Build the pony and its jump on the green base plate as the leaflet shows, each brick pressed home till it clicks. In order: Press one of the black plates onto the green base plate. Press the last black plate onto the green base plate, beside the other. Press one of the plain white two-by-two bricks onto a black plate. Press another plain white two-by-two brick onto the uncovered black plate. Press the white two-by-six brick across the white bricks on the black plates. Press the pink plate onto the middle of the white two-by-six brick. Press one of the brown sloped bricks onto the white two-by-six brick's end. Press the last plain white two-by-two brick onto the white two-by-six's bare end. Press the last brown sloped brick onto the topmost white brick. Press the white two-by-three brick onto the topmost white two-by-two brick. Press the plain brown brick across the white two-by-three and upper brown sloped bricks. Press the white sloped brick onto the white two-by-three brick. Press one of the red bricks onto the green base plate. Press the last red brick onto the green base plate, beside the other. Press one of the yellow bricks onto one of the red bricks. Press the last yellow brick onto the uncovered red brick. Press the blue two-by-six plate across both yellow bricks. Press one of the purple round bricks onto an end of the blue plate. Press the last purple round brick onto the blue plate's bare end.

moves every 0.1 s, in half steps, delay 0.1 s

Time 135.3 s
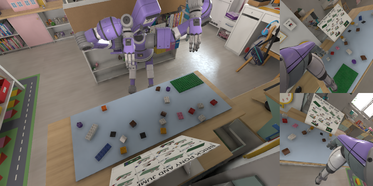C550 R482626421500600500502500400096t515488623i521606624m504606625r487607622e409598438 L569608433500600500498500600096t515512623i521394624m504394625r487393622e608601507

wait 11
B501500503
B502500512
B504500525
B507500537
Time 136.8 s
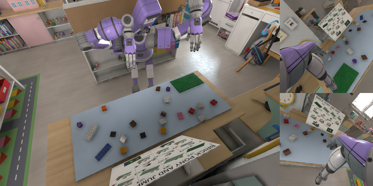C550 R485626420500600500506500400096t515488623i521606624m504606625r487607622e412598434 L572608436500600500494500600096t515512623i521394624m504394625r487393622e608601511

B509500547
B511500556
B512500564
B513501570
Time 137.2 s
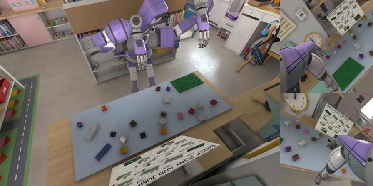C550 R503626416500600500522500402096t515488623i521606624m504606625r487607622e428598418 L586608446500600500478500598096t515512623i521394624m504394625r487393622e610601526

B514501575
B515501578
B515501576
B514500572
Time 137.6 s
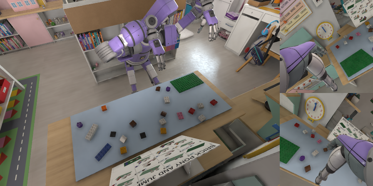C550 R529626416500600500544500410096t515488623i521606624m504606625r487607622e456598401 L603608464500600500456500590096t515512623i521394624m504394625r487393622e607601547

B512500569
B511501563
B510501554
B509500546
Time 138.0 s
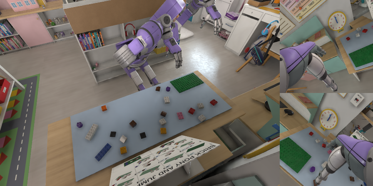C550 R550626421500600500561500420096t515488623i521606624m504606625r487607622e481598392 L614608482500600500439500580096t515512623i521394624m504394625r487393622e601601565

B507500535
B504500524
B502500512
hold
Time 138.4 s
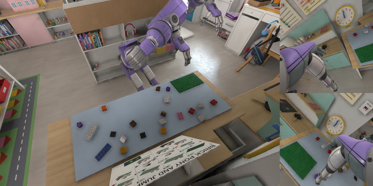C550 R558626424500600500567500425096t515488623i521606624m504606625r487607622e492598389 L617608490500600500433500575096t515512623i521394624m504394625r487393622e598601571

hold
hold
hold
hold
R500494500 L500494500
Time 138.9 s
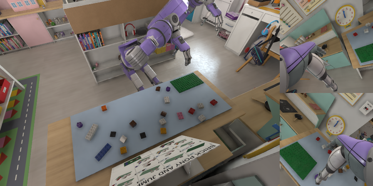C550 R558626424500600500567500425096t515488623i521606624m504606625r487607622e492598389 L617608490500600500433500575096t515512623i521394624m504394625r487393622e598601571

R498482501e512500498 L499482503e493480504
R499466503e518494496 L497466503e490462508
R499454503e517482501 L498454501499500498500e487448506
R498450501e514478504 L500450500e487446504
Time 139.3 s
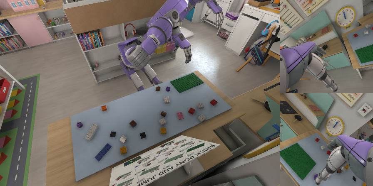C550 R558619424500600500567500425096t515488623i521606624m504606625r487607622e494596389 L616601490500600500433500575096t515512623i521394624m504394625r487393622e596593572

R500454500e509476503 L500454500e489450504
R502466499e505476503 L500464500e493458504
R502466499497500499500e503476503 L500466500e495460504
R500464500e503474503 L500464500e493458504
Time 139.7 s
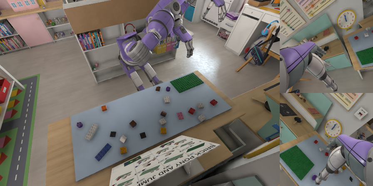C550 R558610424500600500567499425096t515488623i521606624m504606625r487607622e496591390 L616592490501600500433500575096t515512623i521394624m504394625r487393622e594583573

R500464500500500500500e503472503 L500464500e493458504
R500462500e499470504 L500462500e494456502
R500462500e499468504 L502462499e494458502
R500462500e497466505 L501462497e494456502
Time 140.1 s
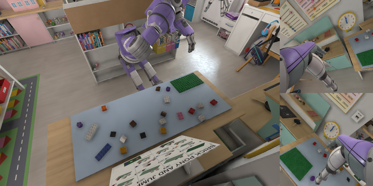C550 R558601424500600500567500425096t515488623i521606624m504606625r487607622e496584391 L616584490501600500433500575096t515512623i521394624m504394625r487393622e593573573

R502464499e497466503 L501464497e494456502
R501474497e496470501 L501474497e499464504
Re496484499 L502488499501500502500
R502500499
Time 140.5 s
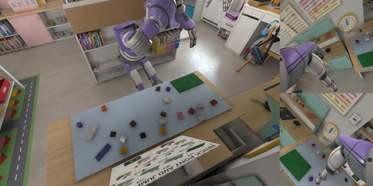C550 R558596424500600500567499425096t515488623i521606624m504606625r487607622e495578391 L617578490500600500433500575096t515512623i521394624m504394625r487393622e592566574

R502500499501500502500
L500498500
hold
hold
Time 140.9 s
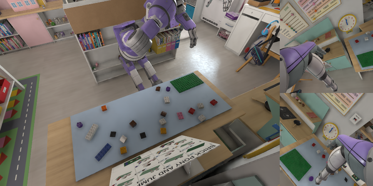C550 R558596424499600500567500425096t515488623i521606624m504606625r487607622e496578391 L617578490500600500434500575096t515512623i521394624m504394625r487393622e592566573

Li499500500m500504500
Li498500500m500524497r500516501
Li496500500m501550480r500544493
Li495500500m502554456r502562465
Lm502533457r503547448
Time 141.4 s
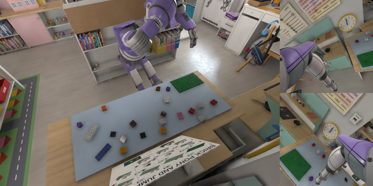C550 R558596424499600500567500425096t515488623i521606624m504606625r487607622e496578391 L617578490500600500434500575077t515512623i517394624m505445603r488440611e592566573

Lm501511475r502518458
Lm500502493r501503481
Lm500501495r500501494
Lr500500496
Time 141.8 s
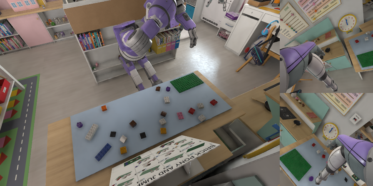C550 R558596424499600500567500425096t515488623i521606624m504606625r487607622e496578391 L617578490500600500434500575071t515512623i515396624m506456577r490460569e592566573

Ri499500500m500496500
Ri497500500m500476497r500484501
Ri496500500m501450480r500456492
Ri495500500m502446456r502438465
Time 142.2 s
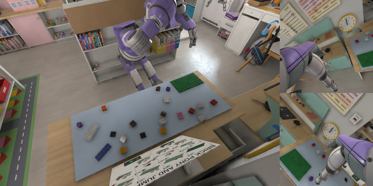C550 R558596424499600500567500425089t515488623i518605624m504578620r487586622e496578391 L617578490500600500434500575071t515512623i515396624m506456574r490459566e592566573

Rm502467457r503454448
Rm501489475
Rm500497493r501497481
Rm500499495r500500492
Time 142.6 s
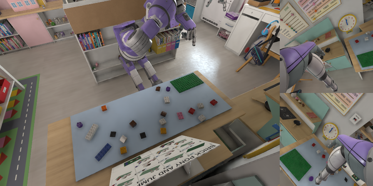C550 R558596424499600500567500425072t515488623i515605624m506544579r490540570e496578391 L617578490500600500434500575071t515512623i515396624m506456574r490459566e592566573

hold
hold
L503502501
L512510505
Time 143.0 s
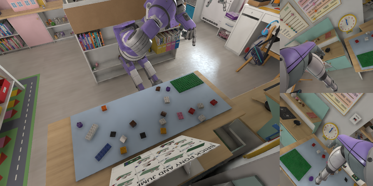C550 R558596424500600500567500425072t515488623i515605624m506544574r490540566e496578391 L617578490500600500434500575071t515512623i515396624m506456574r490459566e592566573

L530524507498500501500
R500500500 L548542512496502501500
L563562513497504503500e532564513
L568582509497508503500e535578510
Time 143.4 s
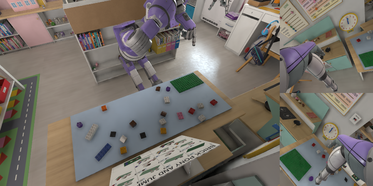C550 R558596424500600500567500425072t515488623i515605624m506544574r490540566e495578391 L626587492498600498435500576071t515512623i515396624m506456574r490459566e597576575

L568600501499510503500e540592502
L563618488499514503500e543602490
L552628473500518500500e541608483
L534634457502522499500e538612469
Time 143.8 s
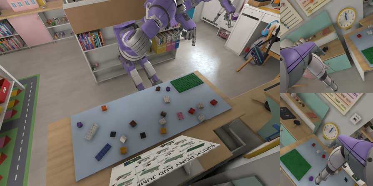C550 R558596424500600500567500425072t515488623i515605624m506544574r490540566e495578391 L640612490496600497443500582071t515512623i515396624m506456574r490459566e607598574

L515628443503526497500e533604460
L500620435503526497500e527594453
L489600432501526496500e520582451
L481582435501526496500
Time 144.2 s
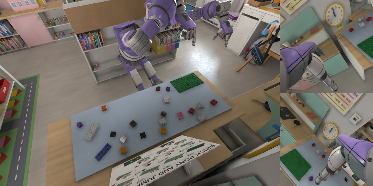C550 R558596424499600500567500425072t515488623i515605624m506544574r490540566e496578391 L641638476497600500461499592071t515512623i515396624m506456574r490459566e613619564

L478564444501522496500
L481544460501516496500
L489522478499508496500
hold
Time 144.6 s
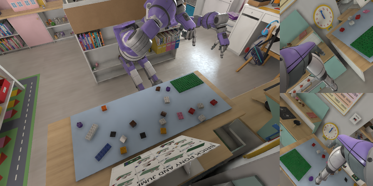C550 R558596424499600500567500425072t515488623i515605624m506544574r490540566e496578391 L637648467500600500473500596071t515512623i515396624m506456574r490459566e614628557

hold
hold
L500500500
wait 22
R491492492t500501500i500496501e480490498
R479486481500502500500t500506502i500488502e457478497
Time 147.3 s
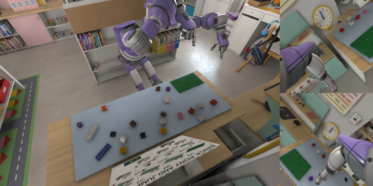C550 R558596424499600500567500426072t515488623i515605624m506544574r490540566e494577391 L637648467500600500472500596071t515512623i515396624m506456574r490459566e614628557

R463504464500506500500t500511501i500483497e426478492
R449528452500510500500t500514500i500486494e401492486
R439546442500512500500t500511498i500489488e400518482
R433552437502512499500t500509493i501490486
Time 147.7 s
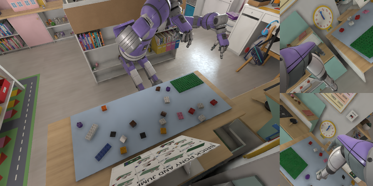C550 R549599415500600500563500422049t515501624i515586620m506544574r490540566e476576389 L637648467500600500472500596071t515512623i515396624m506456574r490459566e614628557

R433554438500512500500t500511486i500496492 L500500500
R436554439500514500500t500510485i500497495
R436554439500514500500t499504491i500499498
R433554438500514500500t499500499i500500499
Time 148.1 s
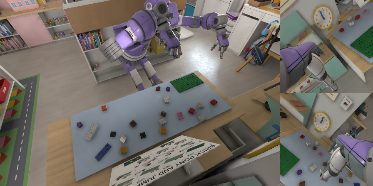C550 R534611401500600500555500416031t516514609i516578609m506544574r490540566e456588387 L637648467500600500472500596071t515512623i515396624m506456574r490459566e614628557

R433552437500514500500t500503500i501496498m500500499r500500499
R436552439498516501500t501503498i500500499m500499500r500501500
R436554439498516501500t501502497
R433554438500516500500i500502501r500500501
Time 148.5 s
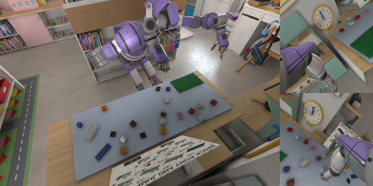C550 R520622388500600500545500411028t516517608i516576607m506543574r490540566e437599392 L637648467500600500472500596071t515512623i515396624m506456574r490459566e614628557

R433554438500516500500
R433556436500516500500m500501500
R436554439500516500500
R436552439498516501500
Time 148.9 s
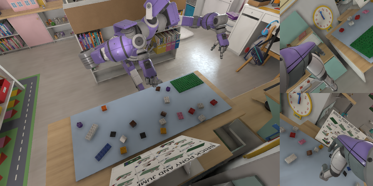C550 R506635374500600501534501406029t516517607i516578608m506543574r490540566e422604403 L637648467500600500472500596071t515512623i515396624m506456574r490459566e614628557

R433554438498516501500
R433554438500516500500
R433554437500516500500
R433554438498516501500e477508526 Le500500500
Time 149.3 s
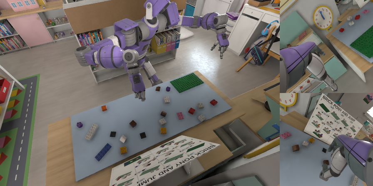C550 R491646361500600501523501403029t516517607i516578608m506544574r490540566e414605411 L637648467500600500472500596071t515512623i515396624m506456574r490459566e614628557

R433554438498516501500
R435554437499516498500
R434556439500514500500
R434554439498514501500
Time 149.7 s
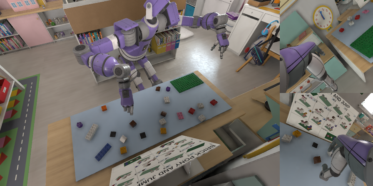C550 R477658347500600501511501401029t516517607i516578608m506544574r490540566e411606414 L637648467500600500472500596071t515512623i515396624m506456574r490459566e614628557

R435552437498514501500
R435554437498514501500
R438552440497512499500
R442552443499512498500
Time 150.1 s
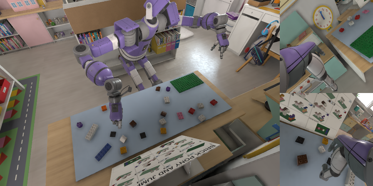C550 R462670333500600501501501400029t516517607i516578608m506544574r490540566e412606412 L637648467500600500472500596071t515512623i515396624m506456574r490459566e614628557

R453548452500510500500
R465544463498508501500
R481538479
R493532492
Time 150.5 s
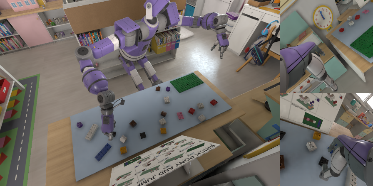C550 R452680324500600501494501400029t516517607i516578608m506544574r490540566e416607409 L637648467500600500472500596071t515512623i515396624m506456574r490459566e614628557

R499518496
R499506498500502500500
hold
hold
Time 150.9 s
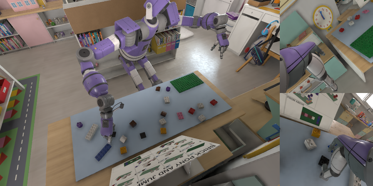C550 R452684323500600500493500400029t516517607i516578608m506544574r490540566e416608408 L637648467500600500472500596071t515512623i515396624m506456574r490459566e614628557

E498500
E484502
E457506
E423511
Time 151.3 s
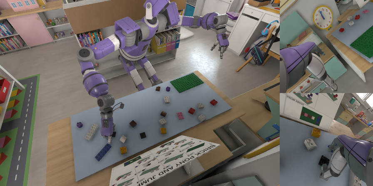C550 R452684323500600500493500400029t516517607i516578608m506544574r490540566e416608408 L637648467500600500472500596071t515512623i515396624m506456574r490459566e614628557

E391515
E369518
E358519
E360519
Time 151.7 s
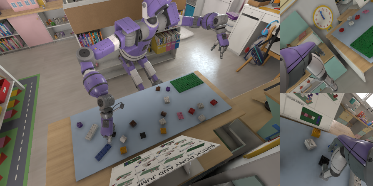C550 R452684323500600500493500400029t516517607i516578608m506544574r490540566e416608408 L637648467500600500472500596071t515512623i515396624m506456574r490459566e614628557

E374517
E400514
E436509
hold
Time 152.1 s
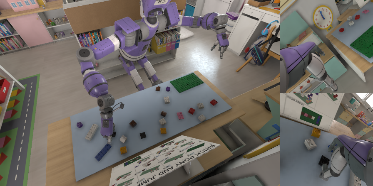C550 R452684323500600500493500400029t516517607i516578608m506544574r490540566e416608408 L637648467500600500472500596071t515512623i515396624m506456574r490459566e614628557

hold
hold
hold
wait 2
R499496506
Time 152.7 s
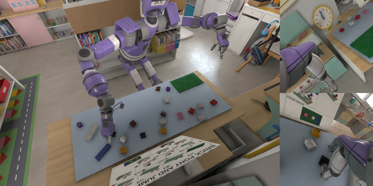C550 R452684323500600500493500400029t516517607i516578608m506544574r490540566e416608408 L637648467500600500472500596071t515512623i515396624m506456574r490459566e614628557

R496494510
R495496507
hold
hold
